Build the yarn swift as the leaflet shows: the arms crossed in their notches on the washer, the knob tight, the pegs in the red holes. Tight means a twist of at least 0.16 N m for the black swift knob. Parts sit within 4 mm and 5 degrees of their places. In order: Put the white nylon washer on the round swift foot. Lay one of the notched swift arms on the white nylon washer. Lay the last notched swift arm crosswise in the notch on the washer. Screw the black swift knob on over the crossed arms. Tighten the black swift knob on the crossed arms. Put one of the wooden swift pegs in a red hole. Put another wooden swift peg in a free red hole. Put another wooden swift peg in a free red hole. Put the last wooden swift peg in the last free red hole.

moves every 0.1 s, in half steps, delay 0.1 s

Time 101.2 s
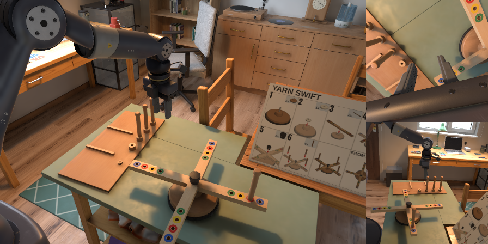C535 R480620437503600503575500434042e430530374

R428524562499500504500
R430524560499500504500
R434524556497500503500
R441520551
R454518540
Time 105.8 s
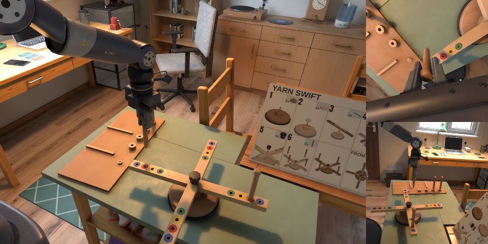C535 R474618410500600501575501434020e424517358

R529490396
R531494397
R530498399
R530502399
R530504399
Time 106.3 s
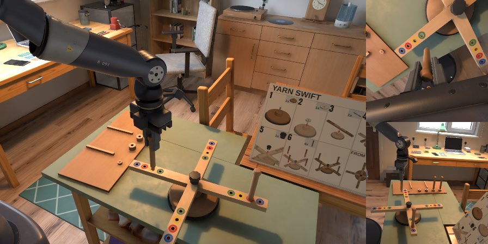C535 R481617385500600501575501434020e423513345

R528506406
R523510417
R522514427
R519514433
R517514444
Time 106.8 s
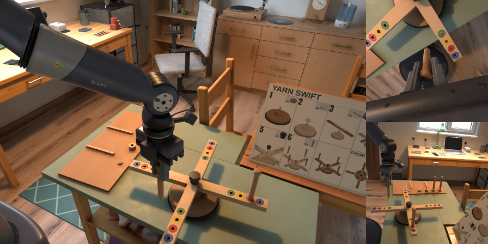C535 R489621360500600501575501434020e426512337

R513512457
R505506477
hold
hold
hold
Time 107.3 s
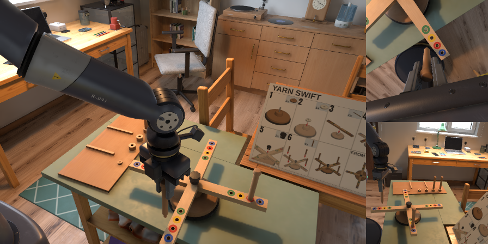C535 R490622354500600500575500434020e427512335

hold
hold
R500500500
R499500501
R499500501
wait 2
R510504487
R520508473
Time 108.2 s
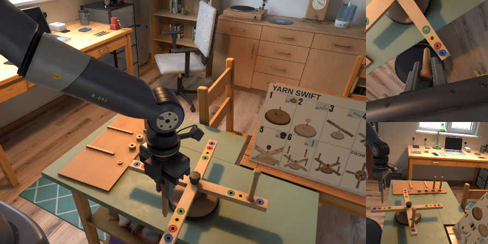C535 R491623353500600500575500434020e428513335

R523510470
R520510475
R512510484
R503510494
R499508499
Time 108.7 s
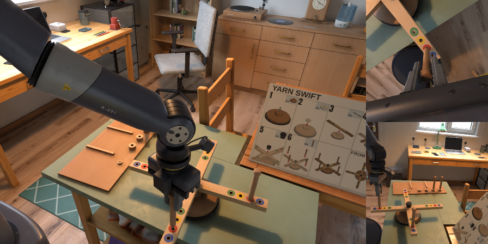C535 R496626348500600500575500434020e432515334

R500508500
R500510500
R499510501
R497506500
hold
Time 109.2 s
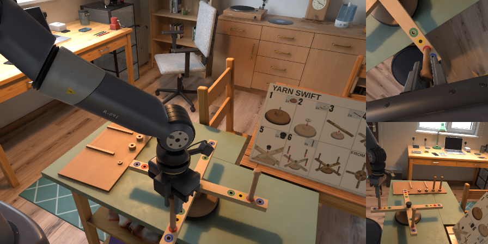C535 R496628348500600500575500434020e433515334

hold
hold
R500506500
R500512500500500500522
R500510500
hold
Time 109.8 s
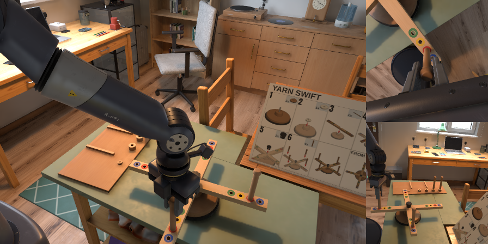C535 R496630348500600500575500434032e435516334

hold
hold
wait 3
R499478499
R499454501
R495434511
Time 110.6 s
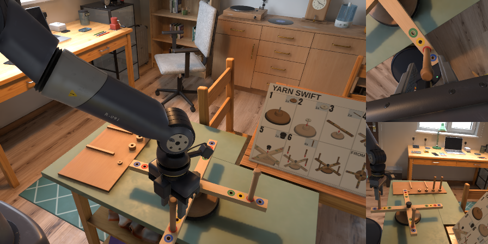C535 R496627348500600500575500434042e432514334

R491424527
R486444558501500499500
R478478584504500496500
R475500597504500496500
R473506601506500497500
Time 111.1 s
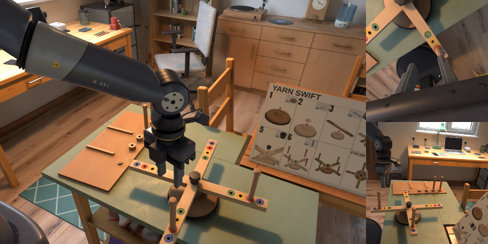C535 R491614365503600502575500434042e424511338

R475510600506500497500
R475510597506498497500
R473510598506498497500
R475508600504500496500
R475510600504500496500
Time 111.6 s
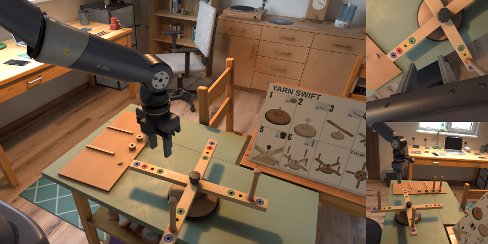C535 R485617390505600506575500434042e423514348

R475510597506500497500
R473510598507500496500
R473508598507500496500
R473508598506500497500
R475508600506500497500
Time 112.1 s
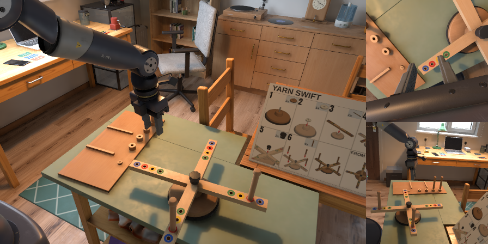C535 R477619418509599510575500434042e423518361

R475508597506500497500
R475508597506500497500
R475510597507500496500
R475510597507500496500
R474512594506500497500
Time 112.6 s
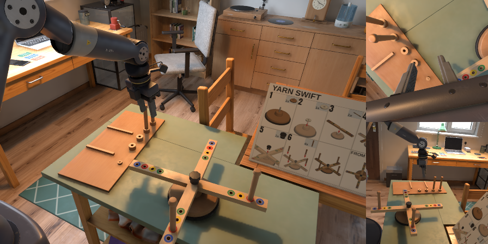C535 R470622448513598514575500434042e423527376

R476516590504498496500
R478518584504498496500
R480518577506500497500
R485514557
R488510539504500498500
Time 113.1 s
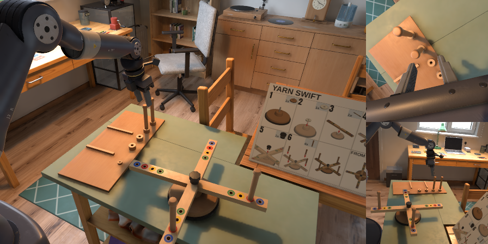C535 R464627469515597517575500434042e422539389

R494506521
hold
hold
hold
hold
hold
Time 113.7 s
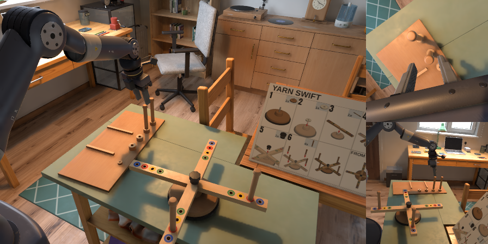C535 R463628473516597519575500434042e421540391

R501496496
hold
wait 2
R509516503
R514536508
R511550505
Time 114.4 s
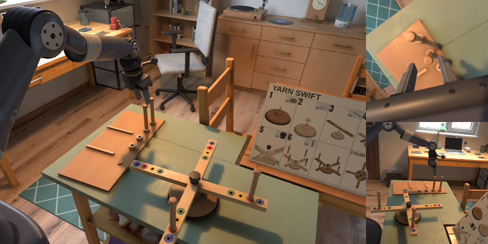C535 R465631473516597518575500434042e423543393

R503552500
R500542497
R499530499
R499516499
hold
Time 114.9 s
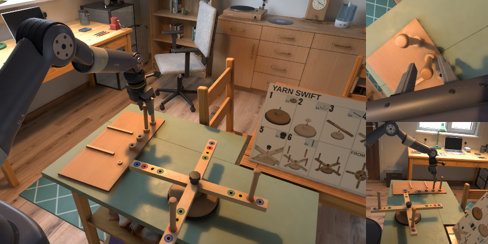C535 R465642474516597518575500434042e424548395

hold
R500498497500500500460
R500498497500500500460
R500498497500500500460
R500498497500500500468
hold
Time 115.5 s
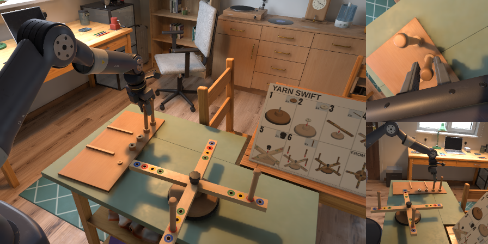C535 R465642474516597518575500434021e424548395

hold
hold
hold
R500476500
R503454497
R519440485
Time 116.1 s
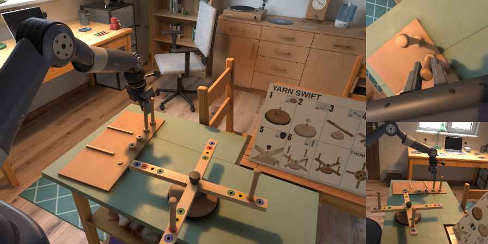C535 R466636474516597518575500434020e424546394

R542440470
R564450456
R575466447
R580474441
R579472442
